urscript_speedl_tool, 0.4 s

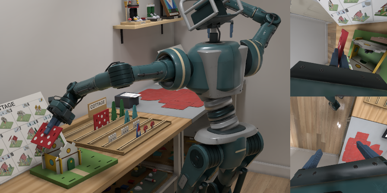R 408 252 2197, 0 100 1, -100 0 8, 110. L -405 533 1478, -48 67 -56, 47 74 49, 6. Base. Camera 1510, -1 26 97, 100 3 0

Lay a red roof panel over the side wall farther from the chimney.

speedl(in_tool([0.000, 0.000, 0.000, 0.00, 0.00, 0.00]), a=5) # right
rq_move(0) # right
speedl(in_tool([-0.026, 0.076, 0.060, 0.08, -0.06, -0.13]), a=5) # left
rq_move(255) # left
set_base([0.000, 0.000, 0.000])
